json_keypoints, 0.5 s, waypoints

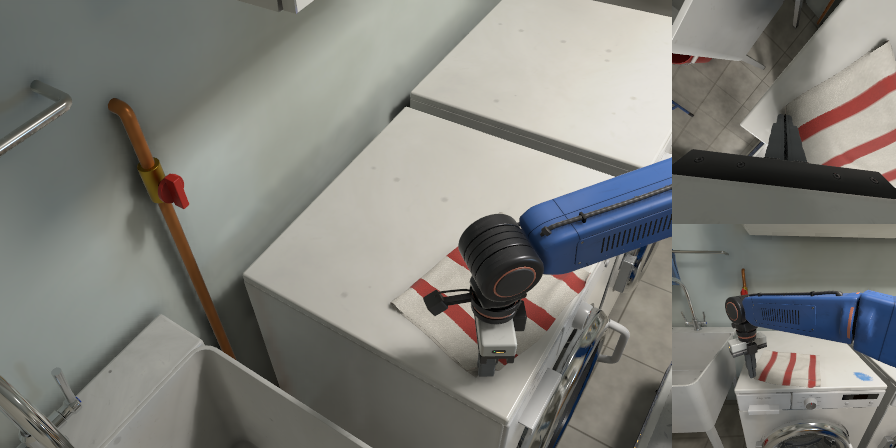R 686 441 17, 0 -1 -100, 55 -84 0, 2. Camera 494 956 939, 46 -51 -73, -81 -58 -10
{"arm": {"points": [685.6, 442.1, 137.2, 679.4, 450.7, 17.2, 691.6, 432.2, 17.3]}}

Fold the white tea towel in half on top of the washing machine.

{"arm": {"points": [685.2, 442.0, 162.2, 675.5, 456.7, 42.2, 695.4, 426.5, 42.3]}}
